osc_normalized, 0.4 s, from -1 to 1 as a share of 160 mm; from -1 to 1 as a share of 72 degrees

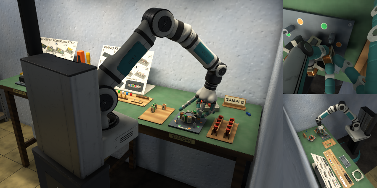R 560 -192 57, -14 17 -98, -60 -80 -5, 15, tips 0 -16 146, 99 -32 140, 7 11 146, -10 15 146, -99 -32 140. Base. Camera -477 -632 644, 72 57 -40, 62 -78 0

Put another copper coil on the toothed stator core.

[-0.015, 0.025, 0.001, -0.013, -0.008, 0.002, 1.00, 0.000, 0.000, 0.000, 0.000, 0.000, 0.000, 0.000, 0.000, 0.000, 0.000, 0.000, 0.000, 0.000, 0.000, 0.000, 0.000, 0.000, 0.000]
